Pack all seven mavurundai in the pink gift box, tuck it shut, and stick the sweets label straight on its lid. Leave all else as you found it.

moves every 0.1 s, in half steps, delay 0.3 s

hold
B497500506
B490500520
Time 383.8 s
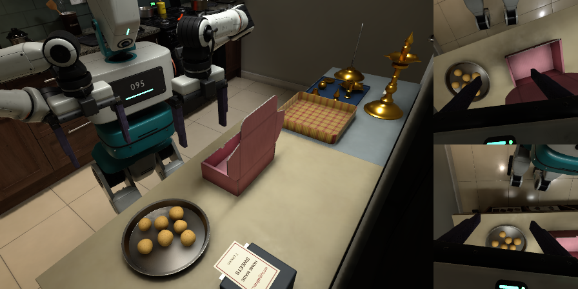C537 R421605383500600500576500565128e350550364 L487604398500600500576500565128e515549467

B483499534
L500498504 B481499538
B486500527
hold
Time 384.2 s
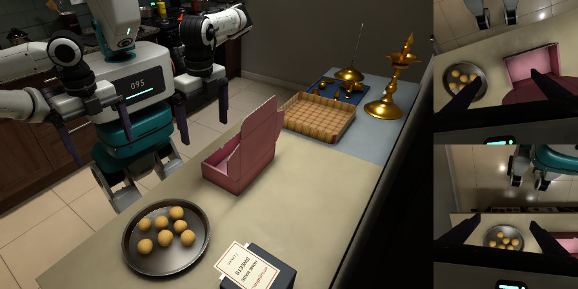C537 R424605387500600500572500569128e353550364 L488604405500600500572500569128e512549475

L500502496
hold
hold
hold
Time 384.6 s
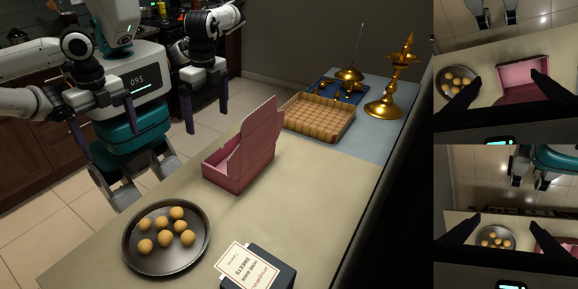C537 R426605390500600500569500573128e357550364 L489604412500600500569500573128e510549484

hold
R530518472497502497460 L525508536484524497500
R563536445493504492460 L550514574466546493500
R577542439490504493460e540506490 L555510572455554488500
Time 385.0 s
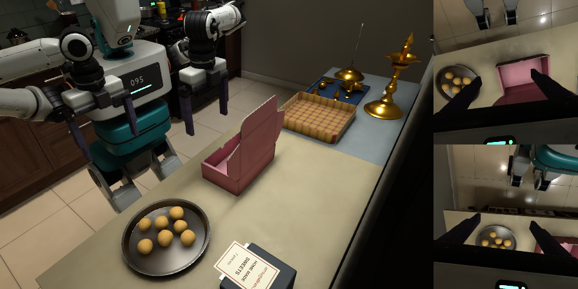C537 R426605390500600500569500573128e356550364 L489604412500600500569500572128e510549483

R577542434491504491500e541504492 L546500543449554481500
R576544431490504489460 L535484514447550471500
R578544432490506489460 L530468496445546466500
R578544432489506491460 L525450483445542461500e499544597
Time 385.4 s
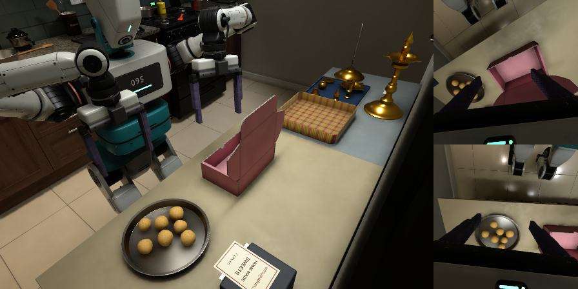C537 R441613377505600495571500571103e365552361 L500606425504594467591510539128e524558515

R578544432489504491500 L520436476445538457500
R578542432490504489500e550514497 L514418475447536452500
R578544432490504489500e549516498 L508408477449532448500
R570554440491504491500e548524496 L502398481450530446500
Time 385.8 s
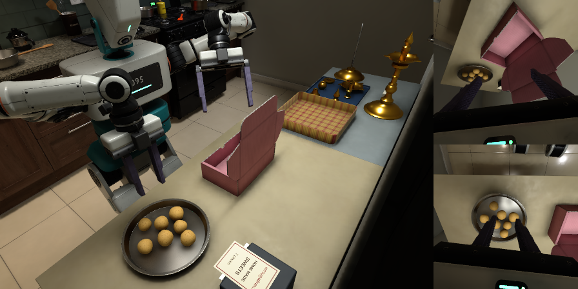C537 R457623362511599487573501568048e376556359 L505595422511569428599490506128e525568537

R556564451493504492500e543532493 L497394488451528444500
R534546469e524520496 L489390495452526441500
L480390504453524439500
L473394512457524436500
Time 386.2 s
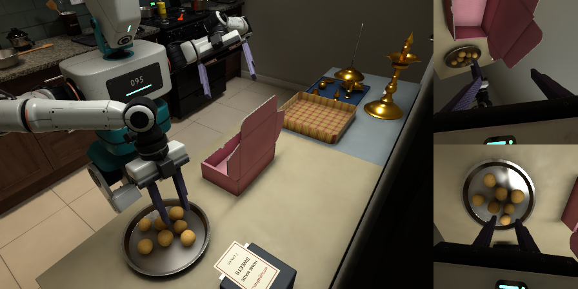C537 R472635349516597481576500565048e387561358 L506573418512531406586450494128e523575549

L467400518458522434500
L462410524459518432500
L458424529462516434500
R500500500 L470450522475510453500
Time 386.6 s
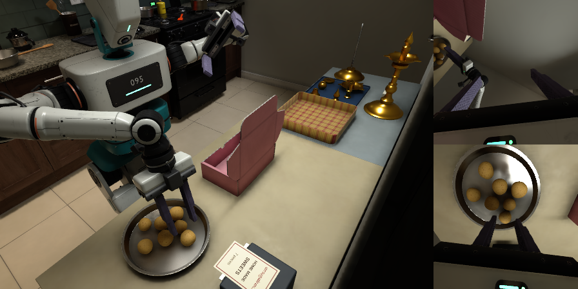C537 R473637348517597481576500565048e388562358 L500549420500494400551414505128e520579555

L486476511487506476500
L493490506492504488500
L493492506496502489500
L490492507496502489500
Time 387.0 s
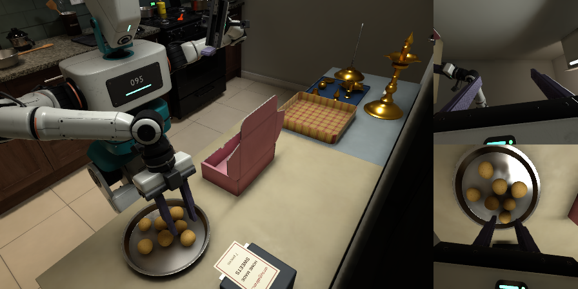C537 R473637348517597480576500565048e388562358 L494538424486477404519404520128e518580558

L491494505494502489500
L491494505494502489500
L489494504497504488500e489480510
L487492505497504488500e482468516
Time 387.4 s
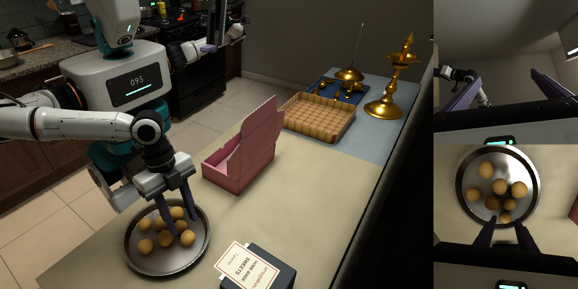C537 R473637348517597481576500565048e387562358 L492536426483474405511404524128e518580559

L492488507492502488500e480466515
L497492507494500489500e483474512
L495494506494502489500e489482506
L482492511490504473500e490486508
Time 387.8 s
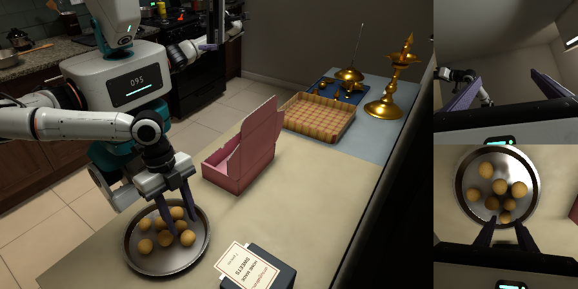C537 R473637348517597481576500565048e387562358 L490534427478472406502404528128e515575562

L466488522481508450500e492494507
L455496530478510433500e497506505
L455514530479510426500e504514502
L463530527481510423500e508518497
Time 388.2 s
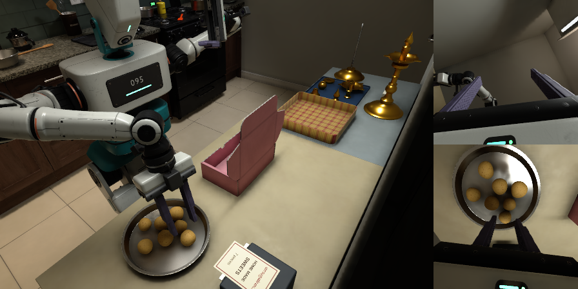C537 R473637348517597481576500565048e387562358 L485532430468470410482409537128e513572563

L473546525486510421500e508518497
L485562522490510421500
L500576520493512420500
L518590519498512418500
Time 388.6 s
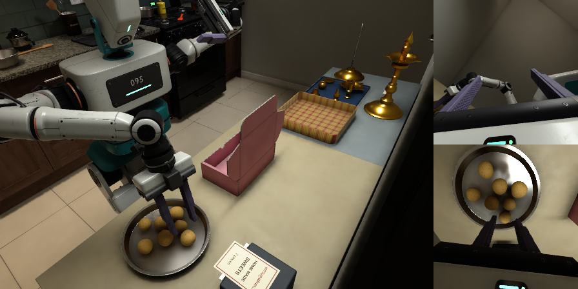C537 R473637348517597481576500565048e387562358 L477538437447482417440439552128e514576563

L538602518505510418500
L558606522512508422500
L575606528518508427500
L590600535523508431500
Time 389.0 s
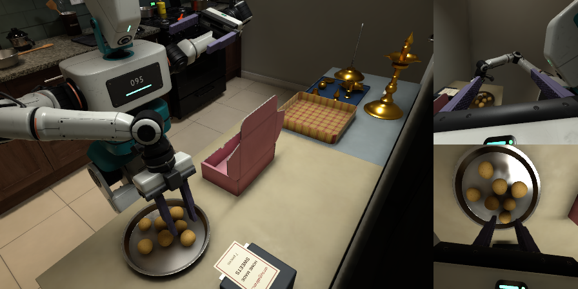C537 R473637348517597481576500565048e387562358 L481558441440517422420486559128e514575563

L598592541527506437500
L603580550529504443500
L606570558532502449500
L607560565534500454500
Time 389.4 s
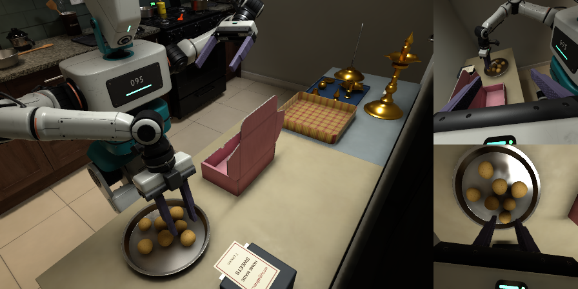C537 R473637348517597481576500565048e387562358 L500580449455556431425518564128e515574561

L608548572537498458500
L605538582539498463500
L601528591542496466500
L596516597543492469500
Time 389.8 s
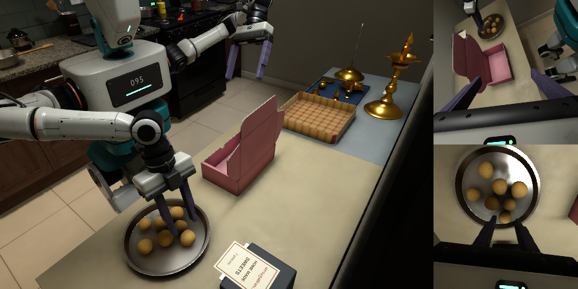C537 R473637348517597481576500565048e387562358 L524593463479584449434527571128e515572560

L588504605543490474500e497478492
L568498586535492481500e495480496
L533498544518496489500
hold
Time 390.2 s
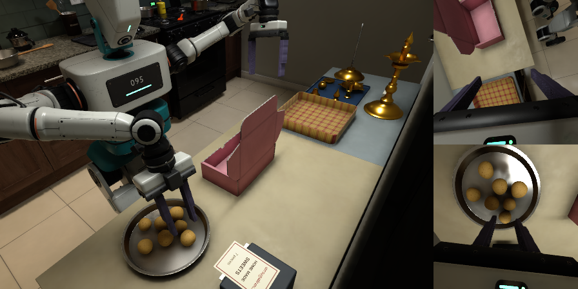C537 R473637348517597481576500565048e387562358 L546598485501597478436518575128e515569558

hold
hold
hold
hold
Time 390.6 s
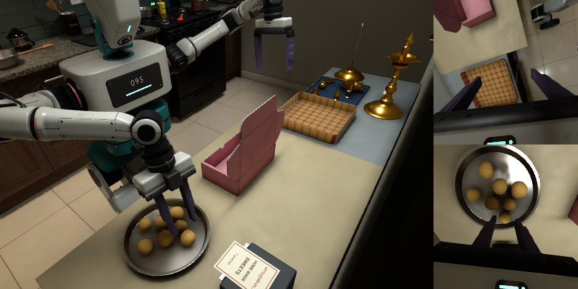C537 R473637348517597481576500565048e387562358 L550597490506599486436515575128e515568558

L499500497
hold
L501500498
hold
hold
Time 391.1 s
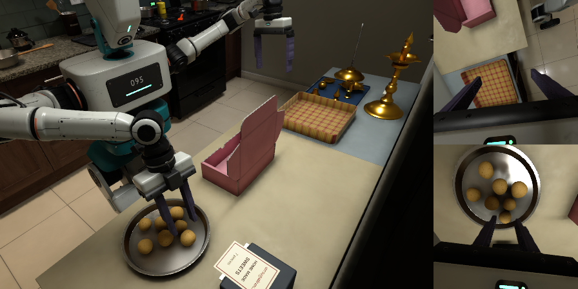C537 R473637348517597481576500565048e387562358 L550597490507599486436515575128e515567558

R503528493 L504504467500500500497
R509554486 L507508433
R509556486 L508508420
R506538492500500500497 L509508423
R502520496 L510508425498500499497
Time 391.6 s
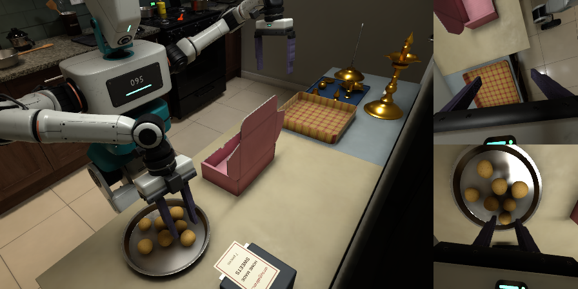C537 R474643346517597481576500565048e389565357 L551598483506599486436515575128e517564553

R501510498 L509508429e510472445
R501502498500500500497 L506504454500500500497
hold
R499498502500500500497 L500500500498500499497
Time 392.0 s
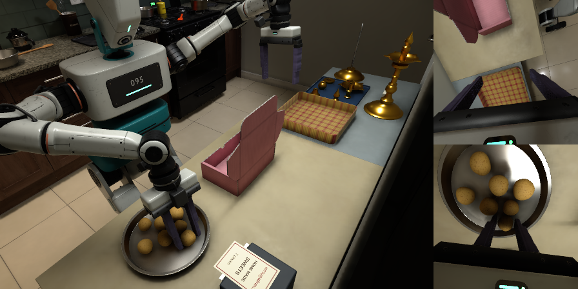C537 R475649345517597481576500565045e390567357 L553600466506599486436514575122e520557540

hold
R500500500500500500497 L500498500498500499497
hold
R500500500500500500497 L500500500500500500497
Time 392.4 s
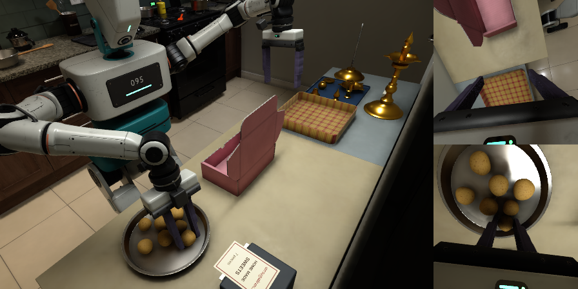C537 R475649345517597481576500565039e390567357 L553600464506599486436515575116e520557539

hold
R500500500500500500497 L500500500500500500497
hold
L500500500500500500497
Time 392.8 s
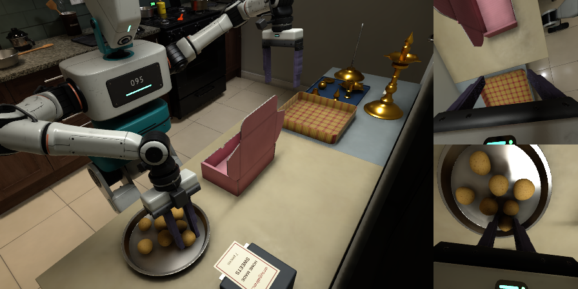C537 R475649345517597481576500565036e390567357 L553600464506599486436515575110e520557539

L501500503
L501500503500500500497
hold
L500500500500500500497
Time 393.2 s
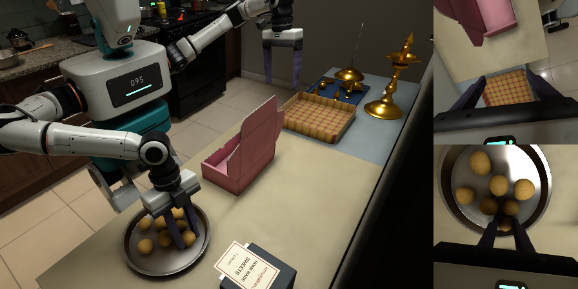C537 R475649345517597481576500565036e390567357 L553600464506599486436515575104e520557539

hold
L500500500500500500497
hold
L500500500500500500497
